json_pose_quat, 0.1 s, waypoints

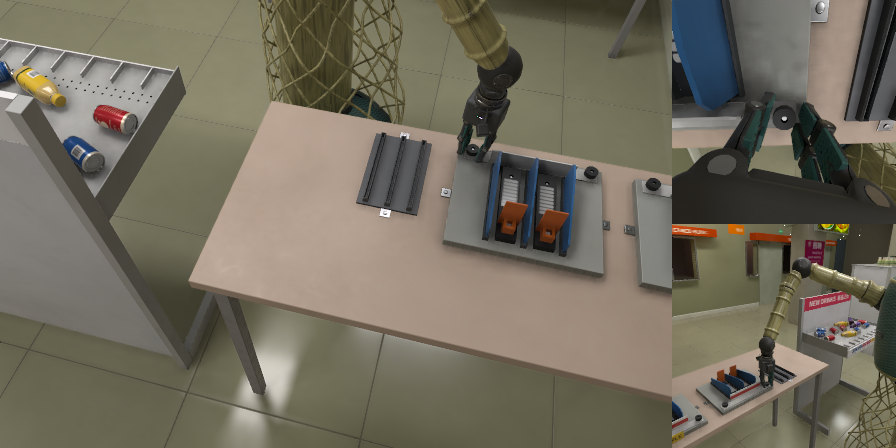R 747 -102 47, 0 -1 -100, -91 -41 0, 34. Base. Camera 1289 -842 990, -47 31 -83, 54 84 1
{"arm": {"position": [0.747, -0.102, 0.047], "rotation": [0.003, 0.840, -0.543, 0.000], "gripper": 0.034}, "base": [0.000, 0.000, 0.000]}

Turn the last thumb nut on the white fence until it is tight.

{"arm": {"position": [0.748, -0.102, 0.047], "rotation": [0.003, 0.747, -0.664, 0.000], "gripper": 0.017}, "base": [0.000, 0.000, -0.001]}
